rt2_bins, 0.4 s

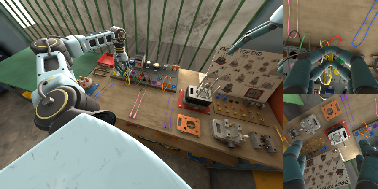R 548 -25 1226, 0 0 -100, 0 100 0, 112, tips 19 -66 131, 19 66 131, -19 66 131, -19 -66 131. L 407 508 952, -12 -8 -99, -55 84 0, 0, tips 19 6 130, 19 -6 130, -19 -8 131, -19 9 131. Base. Head 43 54. Camera 108 52 1398, 43 40 -81, 68 -74 0

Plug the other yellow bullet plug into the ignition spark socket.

0 128 128 128 128 128 128 0 128 128 128 128 128 128 128 128 128 128 128 128 163 172 125 162 74 105 255 128 128 128 128 128 128 128 128 128 128 128 128 128 128 128 128 128
